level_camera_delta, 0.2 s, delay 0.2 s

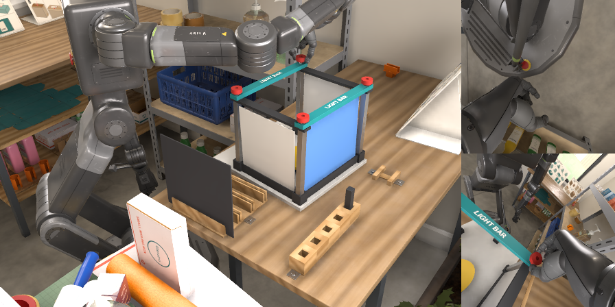R 178 558 1316, 0 100 1, -79 0 62, 13, tips 16 27 124, 15 66 125, 6 44 74, -11 40 66, -22 39 59. L -419 1241 1624, -10 68 73, -30 -72 63, 27, tips 15 -17 124, 15 -76 126, 7 -44 74, -10 -40 66, -21 -39 59. Base. Camera 1629, -3 56 83, 100 5 0

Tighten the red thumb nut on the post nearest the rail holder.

R501501500500507500487t500513497i502488497m500500494r501500495l501501496 L500500500500500500499t500500500i500501500m500500500r500500499l500500500
